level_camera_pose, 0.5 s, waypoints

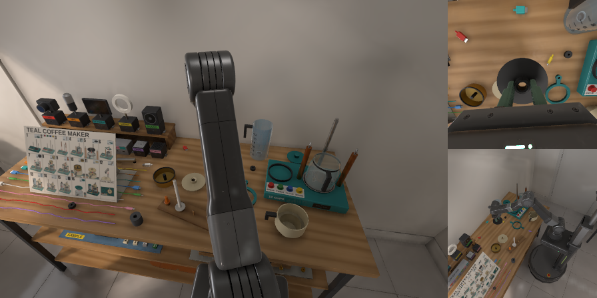R -33 593 768, 0 100 0, 98 0 -18, 31. Base. Camera 780, 0 64 77, 100 0 0
R492648442500600500598500482031 B500500500

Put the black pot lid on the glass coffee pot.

R538632429500600500598500480000
